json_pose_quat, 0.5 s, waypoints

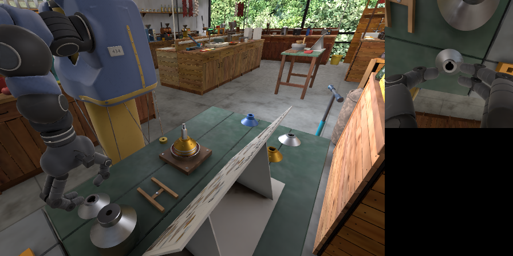R 541 -473 60, -1 -1 -100, 12 -99 1, 40, tips 0 -32 159, 15 31 160, -15 30 160. Base. Camera 977 -547 452, -53 67 -52, 80 60 -3
{"arm": {"position": [0.541, -0.473, 0.060], "rotation": [0.003, 0.998, 0.059, -0.004], "gripper": 0.040, "thumb": [0.000, -0.032, 0.159], "index": [0.015, 0.031, 0.160], "middle": [-0.015, 0.030, 0.160]}, "base": [0.000, 0.000, 0.000]}

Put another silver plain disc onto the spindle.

{"arm": {"position": [0.541, -0.473, 0.027], "rotation": [0.002, 0.999, 0.051, -0.005], "gripper": 0.041, "thumb": [0.000, -0.033, 0.158]}}
